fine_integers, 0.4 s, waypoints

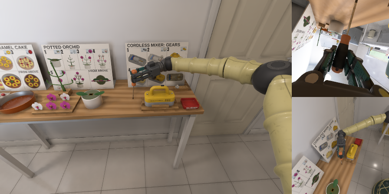R 769 176 164, -53 83 -16, -84 -54 1, 32. Camera 135 12 514, 78 12 -61, 16 -99 0
76940,17641,16441,-17627,9731,15041,3232

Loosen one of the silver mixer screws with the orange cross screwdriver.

76804,17929,16048,-20211,11140,12648,3023
